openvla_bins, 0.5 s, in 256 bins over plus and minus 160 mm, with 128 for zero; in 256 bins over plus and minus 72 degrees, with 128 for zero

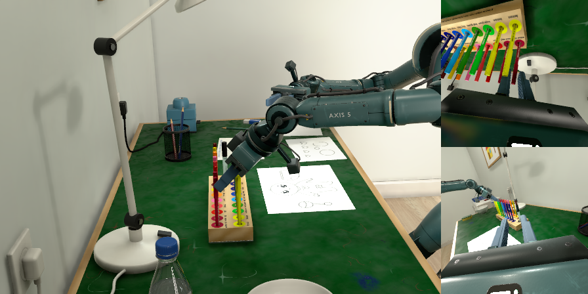R 156 -127 1612, -57 29 -77, -82 -15 55, 26. L 6 75 1176, -56 66 50, -40 31 -86, 16. Base. Camera 594, -4 -94 -33

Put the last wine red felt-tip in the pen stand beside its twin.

128 128 128 128 128 128 61 152 105 108 128 128 128 37 128 128 128
